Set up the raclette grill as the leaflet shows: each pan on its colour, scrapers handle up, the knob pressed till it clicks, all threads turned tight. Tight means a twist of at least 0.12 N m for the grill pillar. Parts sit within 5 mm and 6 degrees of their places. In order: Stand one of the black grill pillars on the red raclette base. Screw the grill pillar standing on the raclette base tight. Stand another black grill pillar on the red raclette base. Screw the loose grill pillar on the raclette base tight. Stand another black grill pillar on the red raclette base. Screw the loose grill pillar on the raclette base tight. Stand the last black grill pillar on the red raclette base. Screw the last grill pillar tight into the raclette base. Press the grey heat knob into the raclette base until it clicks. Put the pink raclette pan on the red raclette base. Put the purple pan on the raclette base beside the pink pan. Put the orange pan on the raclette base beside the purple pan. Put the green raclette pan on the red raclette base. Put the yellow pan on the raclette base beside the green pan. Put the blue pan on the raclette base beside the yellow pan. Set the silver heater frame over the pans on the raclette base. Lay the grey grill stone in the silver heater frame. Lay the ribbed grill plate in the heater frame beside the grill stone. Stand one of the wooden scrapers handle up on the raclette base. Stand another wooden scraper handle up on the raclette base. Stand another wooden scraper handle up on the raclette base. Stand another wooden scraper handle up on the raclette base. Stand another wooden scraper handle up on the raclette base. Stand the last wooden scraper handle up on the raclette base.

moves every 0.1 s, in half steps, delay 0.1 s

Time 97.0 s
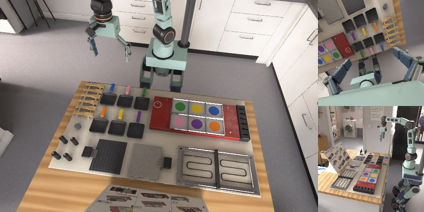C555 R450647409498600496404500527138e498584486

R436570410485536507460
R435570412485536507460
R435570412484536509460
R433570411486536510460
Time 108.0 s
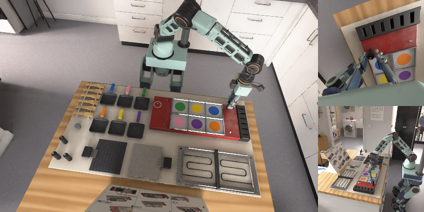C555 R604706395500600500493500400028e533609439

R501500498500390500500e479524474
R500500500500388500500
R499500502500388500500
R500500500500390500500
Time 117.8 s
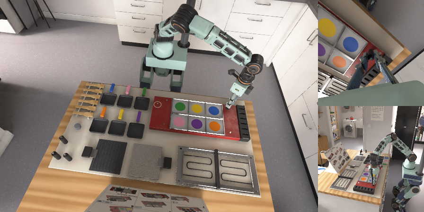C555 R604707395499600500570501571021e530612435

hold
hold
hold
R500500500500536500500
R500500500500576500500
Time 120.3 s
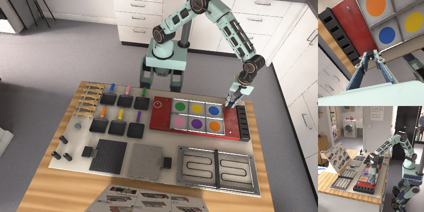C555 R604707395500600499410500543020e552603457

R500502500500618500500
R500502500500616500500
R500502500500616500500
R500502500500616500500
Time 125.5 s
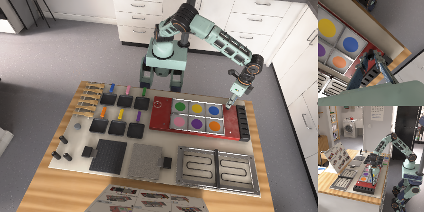C555 R604707395499600500570501571020e531612435

hold
R500500500501500498490
hold
hold
R500500500500500500500
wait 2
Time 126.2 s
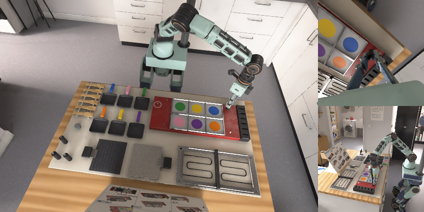C555 R604707395499600500571501571020e531612436

R500500500500536500500
R500500500500576500500
R500500500500598500500
R500502500500610500500
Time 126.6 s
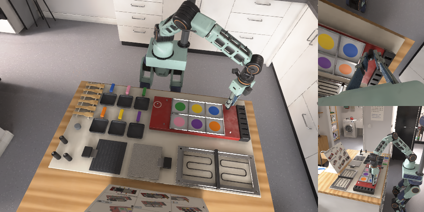C555 R604707395499600500592501540020e532610437

R500502500500616500500
R500502500500618500500
R500502500499616502500
R498502499499616502500
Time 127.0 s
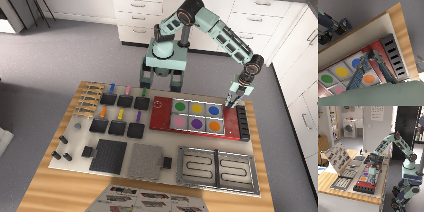C555 R604707395500600500589500455020e537607442

R498502499500616500500
R498502499499618502500
R498502499499616502500
R497502501499616502500
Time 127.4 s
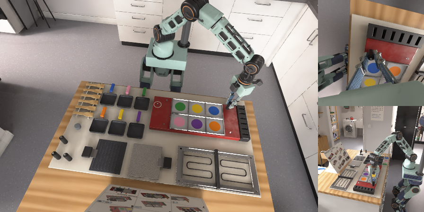C555 R604707395500600500521500402020e541605447

R497502501499616502500
R497502501499616502500
R497502501501616503500
R497502501501616503500
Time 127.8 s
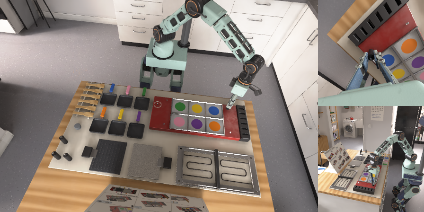C555 R604707395500600499437500422020e546603451

R499502502499616502500
R499502502499616502500
R499504502500616500500
R499504502500616500500
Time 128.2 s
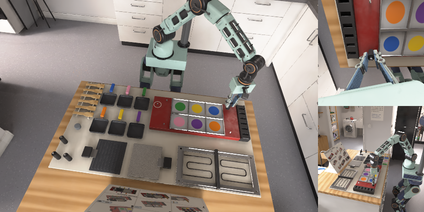C555 R604707395500600500400500500020e550603455

R499504502501618503500
R499504502502616501500
R499504502500616500500
R499504502499618502500
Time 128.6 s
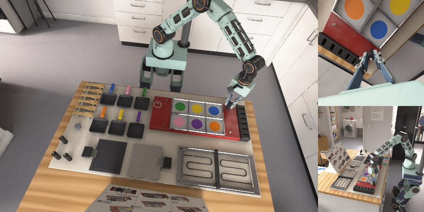C555 R604707395500600500437500578020e555603459

R500504500499616502500
R500504500499616502500
R500504500499616502500
R500504500500614500500e531510519
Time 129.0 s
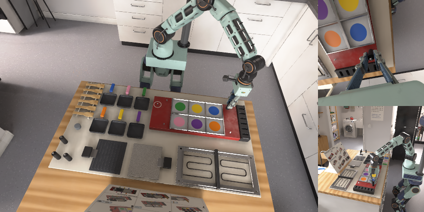C555 R604707395500600499520501598020e559603463

R500504500500606500500
R500504500499590502500
R500504500499554502500e521510512
hold
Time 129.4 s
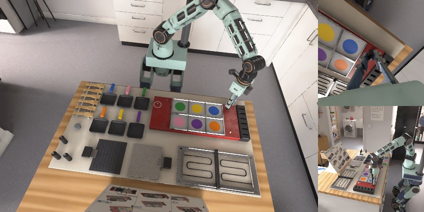C555 R604707395500600499579501561021e565605467

R501504498500504500500
hold
R501504498500500500515
hold
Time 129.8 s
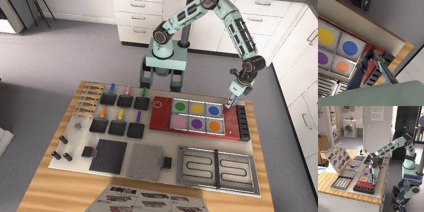C555 R604707395500600500582500558021e566606468

R500502500
hold
R502498501
R502490501
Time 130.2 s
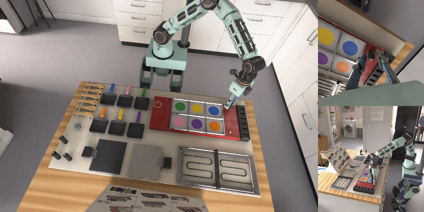C555 R604707395500600500582500558035e566606468

R500478500
R498458499
R494444498
R478440497501496503500
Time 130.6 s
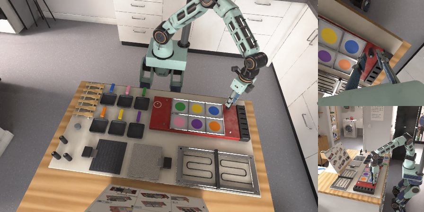C555 R604700395500600499582500558035e565604469

R458448492503490503506
R429464484505482504500
R404484477505476504500
R388498476507472505500
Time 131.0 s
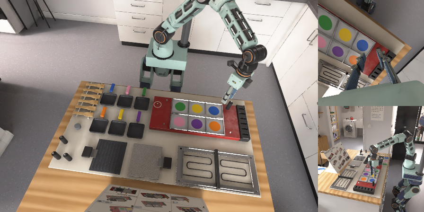C555 R592691392497600502575501566041e559600469

R379502475506470506500
R378504474506470506500
R378504474506470508500
R376506474506470508500
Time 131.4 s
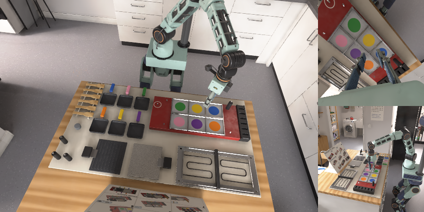C555 R565691387493600505559500581041e550597465

R378506473504470508500
R378506473503470510500
R376506474503468510500
R378506474503468510500
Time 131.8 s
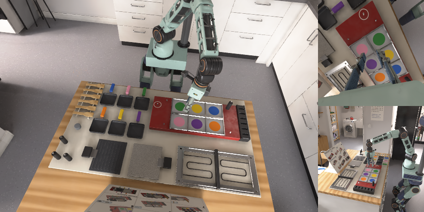C555 R538693381486599506538500592041e542596461

R376504474501470509500
R378504473501470509500
R376506472501470511500
R379506471499470510500
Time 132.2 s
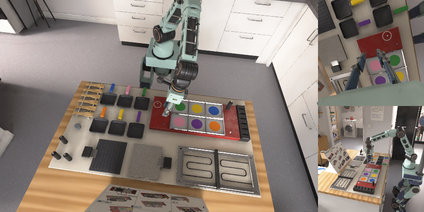C555 R511694375478598504515500599041e535596456

R378504473499470508500
R376504474499470508500
R378506474499468510500
R378506473497468509500
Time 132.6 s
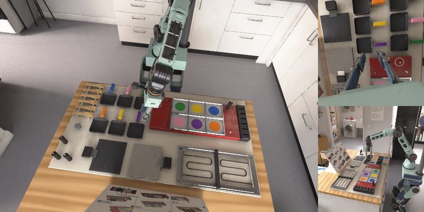C555 R483695369472596498492499600041e527598451

R376504472497470509500
R376504472497470509500
R381504471497470509500
R378504473494470511500
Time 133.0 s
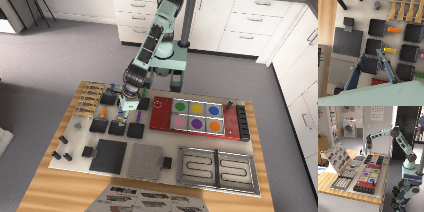C555 R456696363468594490469499595041e516600446

R376506472495468509500
R376504472495468509500
R377504470493470508500
R379504471491470507500
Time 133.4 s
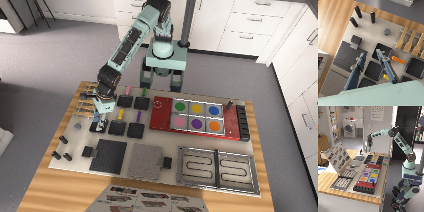C555 R429697358465592480448499585041e502605441

R379504471491470507500
R381504471491470507500
R386506473492470506500
R406506478494476506500
